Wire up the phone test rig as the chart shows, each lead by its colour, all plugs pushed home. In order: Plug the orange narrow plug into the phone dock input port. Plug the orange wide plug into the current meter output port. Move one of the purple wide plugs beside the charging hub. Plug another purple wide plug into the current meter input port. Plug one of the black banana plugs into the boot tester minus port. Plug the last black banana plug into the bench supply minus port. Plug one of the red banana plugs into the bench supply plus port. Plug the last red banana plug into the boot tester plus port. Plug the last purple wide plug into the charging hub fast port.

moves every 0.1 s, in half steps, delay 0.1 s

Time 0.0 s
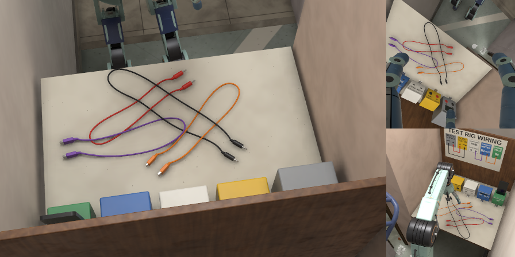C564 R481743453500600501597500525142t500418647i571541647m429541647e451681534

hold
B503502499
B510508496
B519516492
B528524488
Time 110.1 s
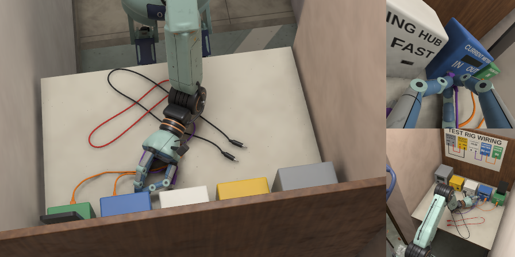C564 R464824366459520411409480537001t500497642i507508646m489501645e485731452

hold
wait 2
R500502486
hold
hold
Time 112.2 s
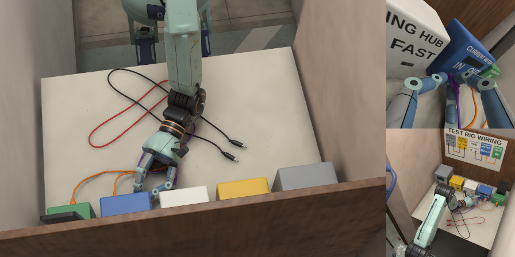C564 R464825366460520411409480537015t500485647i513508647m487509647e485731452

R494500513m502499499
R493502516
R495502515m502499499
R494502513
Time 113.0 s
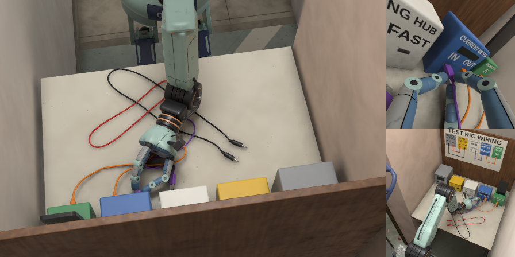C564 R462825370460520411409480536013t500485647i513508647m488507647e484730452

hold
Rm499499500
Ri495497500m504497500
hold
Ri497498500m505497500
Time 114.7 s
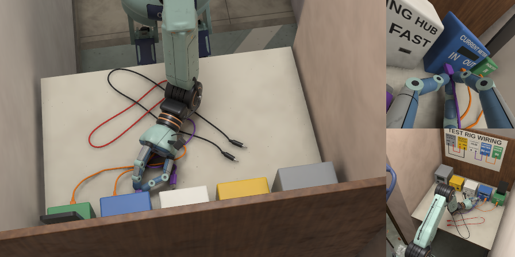C564 R462825371460520410409480536003t500489645i512505647m495502647e484730452

R502500487t500513493i478489486m522488484
R502500486
R501500484i478489486
R500500480
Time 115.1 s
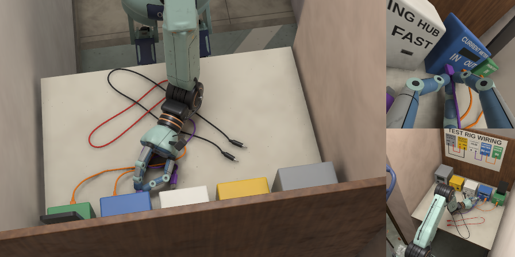C564 R463825370460520410409480536002t500490645i512506647m496502647e485730452

R502500477
R502500475
hold
R500500478
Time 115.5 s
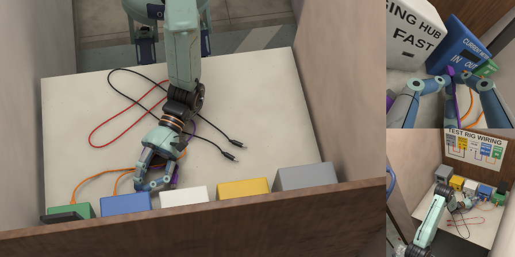C564 R463825369460520411409480537001t500492644i511508646m495503647e485730452

hold
hold
R498502476
R495502474
R495502474
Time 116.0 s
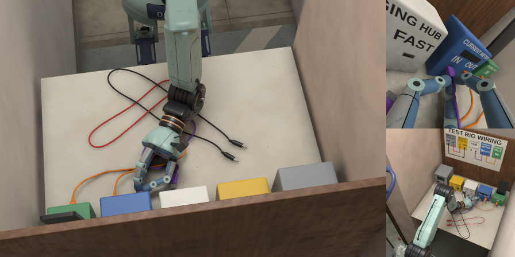C564 R463825369459519411409480537001t500493643i510508646m494503648e485731452

R497502474
hold
hold
R496500489t500507497i481485487
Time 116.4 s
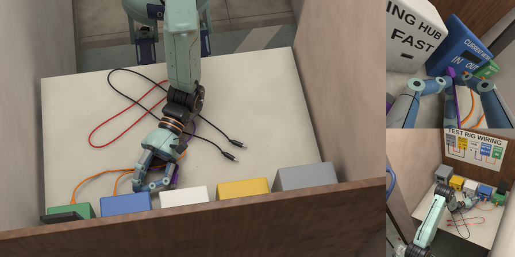C564 R463825368459520411409480537001t500495642i509510646m494503648e485731452

R495500497t500502499i487488491m516492488
R497500496t500493502i499495497m501501495
R497500496t500488503i507500500m491507498
Rt500486504i509501501m490508499
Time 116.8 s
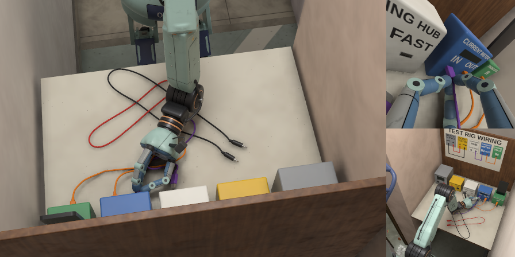C564 R463825369460520411409480536002t500493642i509509646m492502647e485730452

R500498502t500488504i509502501m490509500
R502494510t500496502i504501501m492507501
R501494516m494504501
R503494526t500502500i499500500m496502501
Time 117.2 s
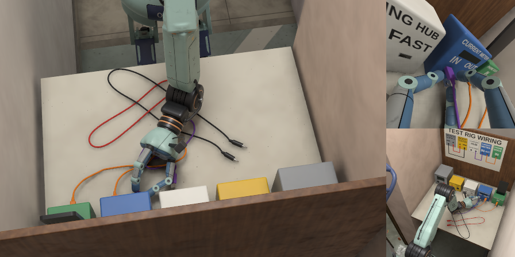C564 R463824369460520411409480536026t500479647i518510646m482512646e485729453

R504492536
R506492544m499500500
R504492546m501499500
R501494530m502498500
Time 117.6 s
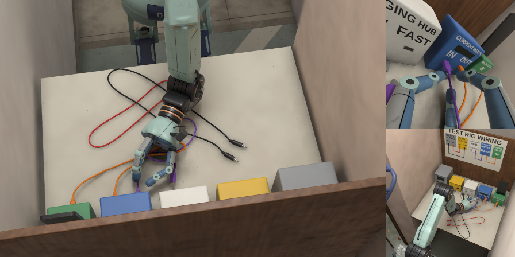C564 R464823377460520410409480536027t500480647i517510646m479513647e486726455

hold
Rm503498500
hold
Rm503498500
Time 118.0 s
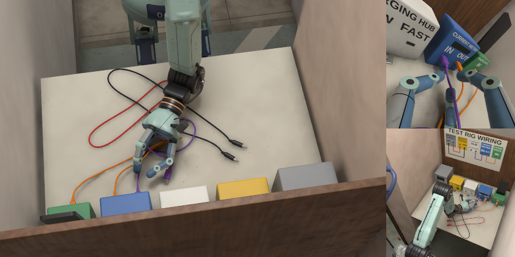C564 R463822380460520411409480536025t500480647i517510646m481511647e486725455

hold
hold
Rm501499499
R502500502
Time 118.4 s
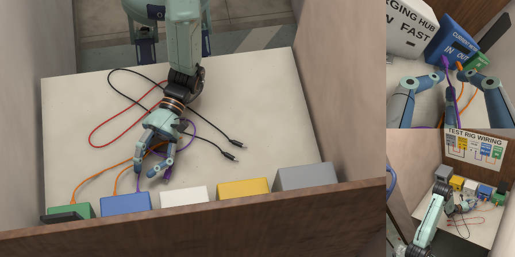C564 R463822380460520411409480536023t500480647i517510646m483510647e486725455

R511494506
R522488512
R532476521
R537462524m499500500
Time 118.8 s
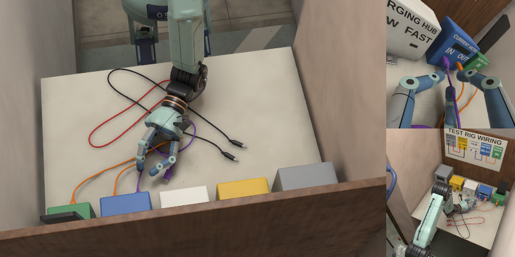C564 R467821382460520411409480536023t500480647i517510646m483509646e489722457

R535448526
R531436527
R520434533
R509436541
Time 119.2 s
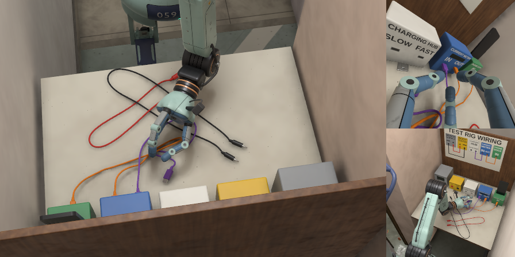C564 R474809388460519410409480536024t500480647i517510646m483509646e492711467

R502456532
R500484514
hold
hold
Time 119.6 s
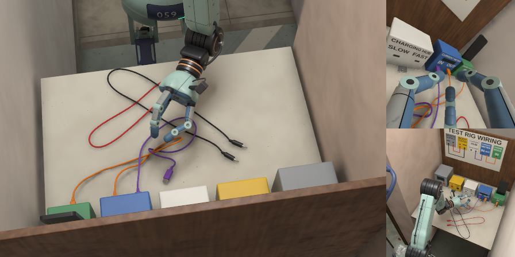C564 R474801393460520411409480536024t500480647i517510646m483509646e491705472

Rm500501500
Rt500494502i505503502m495504502
Rt500476506i521512506m479513506
Rt500454504i540523504m461523504
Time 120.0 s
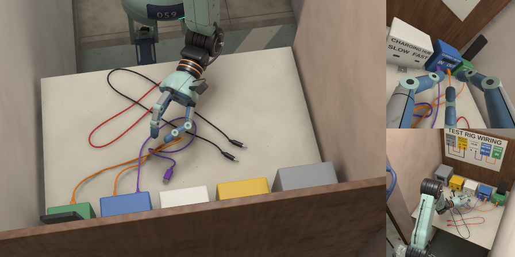C564 R474801393460519411409480537030t500477648i520511648m480512648e491705472

Rt500452498i546526498m455526498
Rt500462493i534520494m466520494
hold
hold
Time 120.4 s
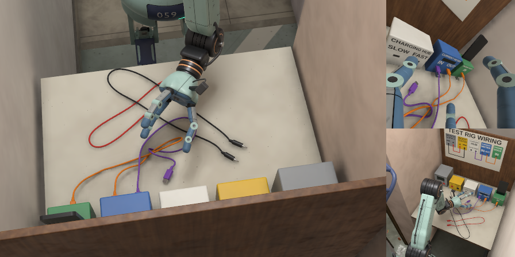C564 R474801393460519411409480537138t500423648i567538648m434539648e491706471

hold
hold
Rm499500500
R500498500500502498500t500505501i496497500m504497500
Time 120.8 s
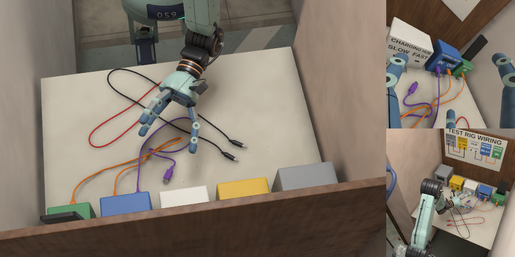C564 R474801393460519411409480537142t500418646i570541647m430541646e491706471

R500494502496506487500t500514501i490494500m511493500
R499490504489512471500i490494500
R499488504484520456500t500510500i490495500m509495500
R501486504480526447500t500505500i490495500m510494500
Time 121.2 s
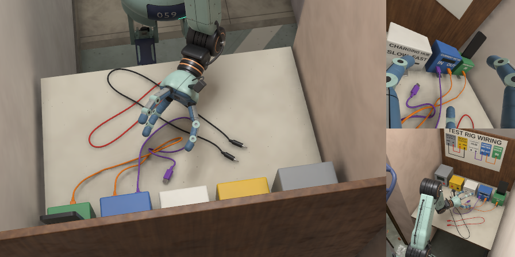C564 R474800394458520412409491541125t500430647i561535647m439535647e491704473

R503486504477528441500t500504500i490494500m510494500
R502488502475528441500t500505500i491494500m510494500
R500488500476528443500t500507500i490494500m510494500
R502488498476528443500t500508500i490494500m510494500
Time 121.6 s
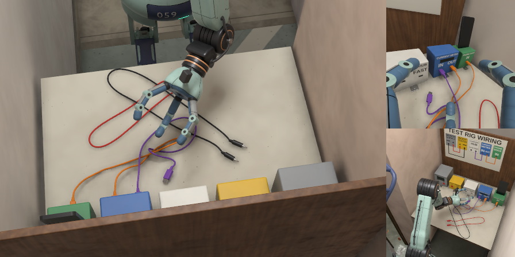C564 R474797394450527418429540557101t500437647i549528647m451528647e492700478

R502490500474530444500t500508499i490494499m510494498
R502490498474530444500t500508499i490494494m510494493
R502490498474530444500t500509500i490494490m510494490
R502492498474532444500t500509500i489494487m511494488
